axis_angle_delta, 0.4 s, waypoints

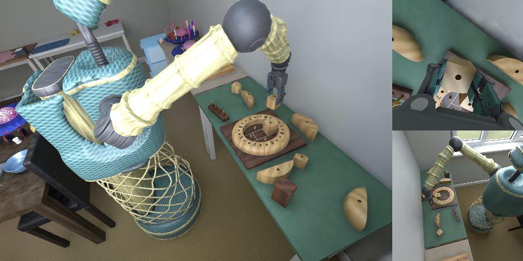R 795 11 136, 1 0 -100, 44 -90 0, 52. Base. Camera 334 -764 803, 1 71 -71, 97 -17 -15

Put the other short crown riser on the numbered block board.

position: -11.7 -9.1 1.9; rotation: -0.02 0.06 -1.00 10.1; gripper: 4.4
base: 0.0 0.0 0.0
